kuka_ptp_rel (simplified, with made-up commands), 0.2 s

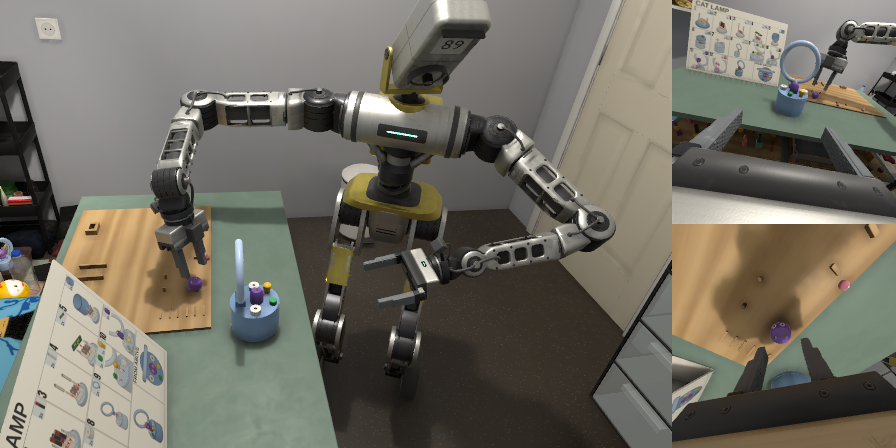R joints 79 76 -89 92 -82 75 -62, 430 -402 75, 5 20 -98, -97 24 0, 47. L joints 55 54 -86 118 29 -2 -148, 419 13 129, 40 -89 -21, -91 -41 -1, 110. Torso joints 350. Base. Camera 1208 40 798, -82 -13 -56, -22 97 9

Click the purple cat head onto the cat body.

R: PTP_REL {A1 1.76, A2 -0.47, A3 -3.34, A4 -0.85, A5 0.59, A6 -1.58, A7 -0.64}
L: PTP_REL {A1 -0.22, A2 -0.05, A3 0.05, A4 -0.13, A5 -0.10, A6 0.11, A7 -0.08}
SET_torso({t1 1.2})
